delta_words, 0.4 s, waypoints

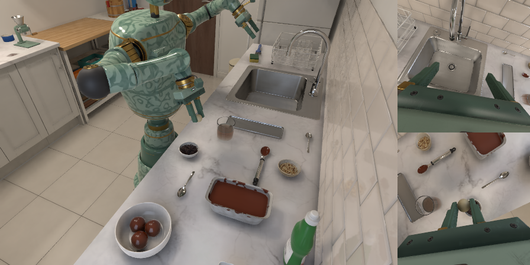R -1 520 754, 32 91 -25, -64 1 -77, 28. L 300 387 1348, 67 70 -23, -33 0 -94, 110. Base. Camera 716, 0 62 79, 100 0 0

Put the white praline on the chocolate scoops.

R left 59 down 12 near 140 tipaway 0 close 1 L right 0 tipaway 0 B500500500
